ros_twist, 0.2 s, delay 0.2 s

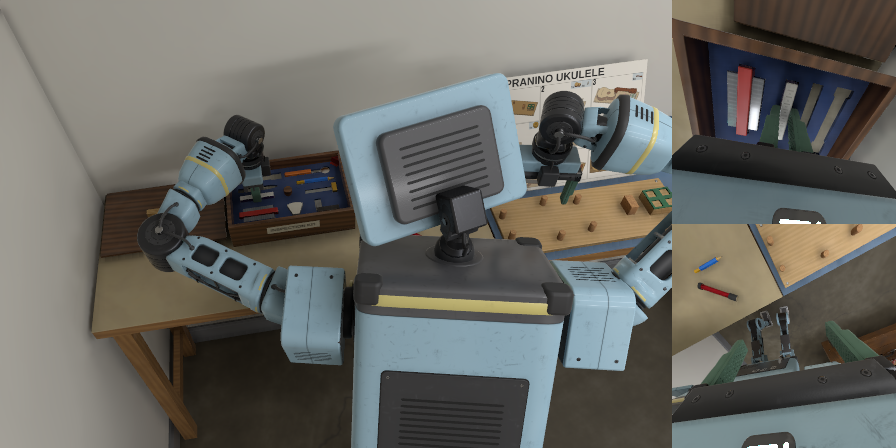R 322 -174 272, 0 0 -100, 0 -100 0, 110. L 475 448 64, 0 0 -100, 97 24 0, 13. Base. Camera -486 137 1183, 62 7 -79, 8 -100 -3

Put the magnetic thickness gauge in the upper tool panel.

right_twist: {linear: {x: 0.000, y: 0.000, z: 0.000}, angular: {x: 0.00, y: 0.00, z: 0.00}}
right_gripper: {position: 0.110}
left_twist: {linear: {x: 0.000, y: 0.000, z: 0.000}, angular: {x: 0.00, y: 0.00, z: 0.00}}
left_gripper: {position: 0.028}
cmd_vel: {linear: {x: 0.000, y: 0.000}, angular: {z: 0.00}}
